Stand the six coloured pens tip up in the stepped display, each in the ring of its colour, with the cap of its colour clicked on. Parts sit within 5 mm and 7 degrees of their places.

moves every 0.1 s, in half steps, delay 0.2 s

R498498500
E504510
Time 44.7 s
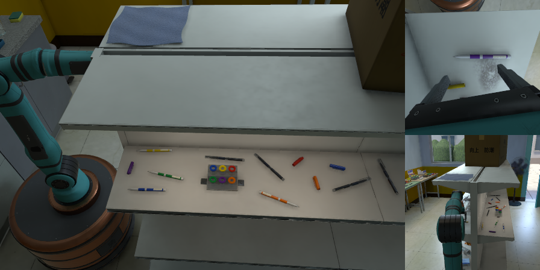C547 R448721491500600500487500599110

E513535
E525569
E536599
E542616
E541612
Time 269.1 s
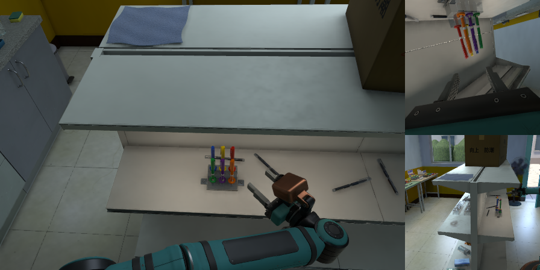C547 R533684377439500579421500439060

done
